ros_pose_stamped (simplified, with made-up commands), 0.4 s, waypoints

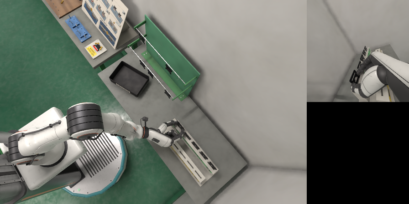R 655 -301 103, 90 -3 -44, -3 -100 2, 19, tips 22 38 177, 21 94 178, 9 62 94, -14 59 84, -31 58 76. Base. Camera 434 -340 1186, 18 22 -96, 79 -61 0
pose: {position: {x: 0.6552, y: -0.3014, z: 0.1027}, orientation: {x: 0.847, y: -0.006, z: 0.531, w: 0.016}}
gripper: {position: 0.0188}
thumb: {thumb_x: 0.0216, thumb_y: 0.0382, thumb_z: 0.1767}
index: {index_x: 0.0211, index_y: 0.0943, index_z: 0.1783}
middle: {middle_x: 0.0094, middle_y: 0.0624, middle_z: 0.0942}
ring: {ring_x: -0.0144, ring_y: 0.0594, ring_z: 0.0839}
little: {little_x: -0.0307, little_y: 0.0575, little_z: 0.0761}
base: {forward: 0.0000, left: 0.0000, turn_left: 0.000}

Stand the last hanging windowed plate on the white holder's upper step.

pose: {position: {x: 0.6551, y: -0.3013, z: 0.1025}, orientation: {x: 0.848, y: -0.007, z: 0.530, w: 0.016}}
gripper: {position: 0.0240}
thumb: {thumb_x: 0.0215, thumb_y: 0.0337, thumb_z: 0.1767}
index: {index_x: 0.0212, index_y: 0.0989, index_z: 0.1783}
middle: {middle_x: 0.0094, middle_y: 0.0624, middle_z: 0.0952}
ring: {ring_x: -0.0145, ring_y: 0.0590, ring_z: 0.0848}
little: {little_x: -0.0297, little_y: 0.0574, little_z: 0.0768}
